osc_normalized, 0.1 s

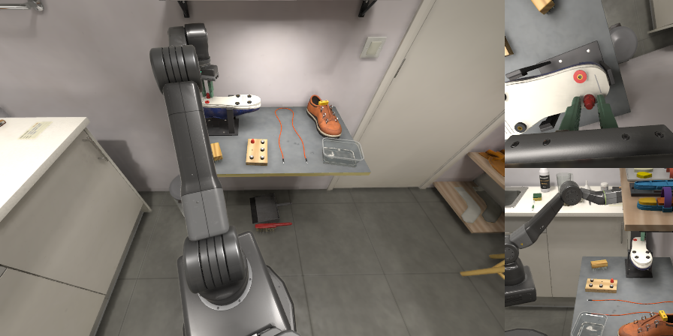R 751 -142 171, 0 0 -100, 57 82 0, 25. Camera -94 -29 608, 61 -24 -75, -36 -93 0

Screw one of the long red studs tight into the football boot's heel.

[0.000, 0.000, 0.000, 0.000, 0.000, 0.000, 1.00]
